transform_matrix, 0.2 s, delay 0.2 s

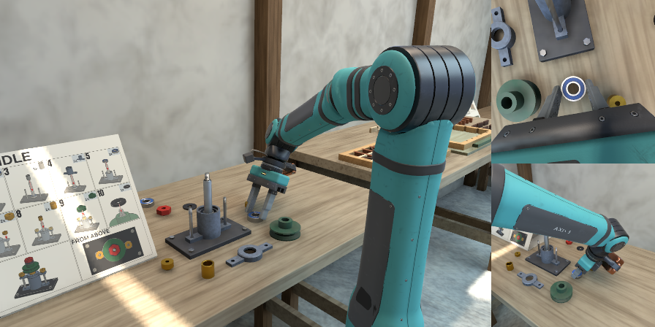R 505 -41 23, -7 45 -89, 99 14 0, 46. Base. Camera -325 541 489, 80 -52 -31, -55 -84 0
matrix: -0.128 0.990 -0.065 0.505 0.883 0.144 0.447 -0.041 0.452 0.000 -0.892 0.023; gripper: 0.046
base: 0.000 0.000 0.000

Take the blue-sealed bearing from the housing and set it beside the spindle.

matrix: -0.126 0.990 -0.067 0.505 0.882 0.142 0.449 -0.041 0.454 -0.003 -0.891 0.020; gripper: 0.066
